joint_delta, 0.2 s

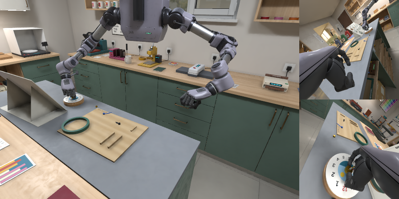R joints -23 50 107 72 -51 -46, 341 -408 918, -1 0 -100, 67 75 -1, 9, tips 13 29 108, 22 62 109, 5 44 65, -12 41 58, -27 38 53. L joints -17 67 103 120 -53 -78, 379 381 1023, 14 -31 -94, -40 85 -34, 10, tips 15 -29 108, 22 -64 109, 5 -44 74, -11 -40 66, -27 -38 59. Torso joints 775. Base. Camera 1157 433 1453, -84 -28 -46, -33 94 2

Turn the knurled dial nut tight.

R438460543275597806491t506521490i498479486m500500498r500500499l500500499 L499502501501502500501t500500500i500501500m500500500r500501500l500500500 B500500500
